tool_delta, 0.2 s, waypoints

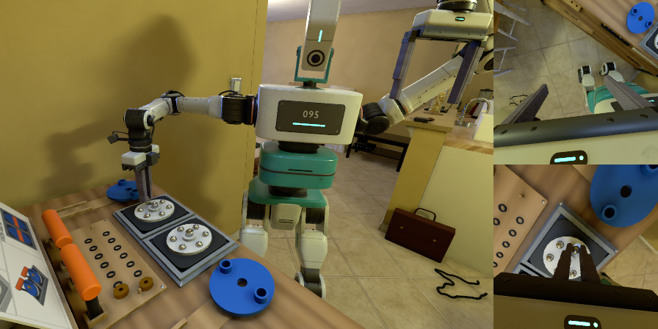R -313 410 683, 0 100 0, 19 0 98, 17. L 420 23 561, 0 100 0, -100 0 3, 128. Base. Camera 1272, 3 37 93, 100 -7 0

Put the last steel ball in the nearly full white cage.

R497506515499500502494 L500500500 B500500500
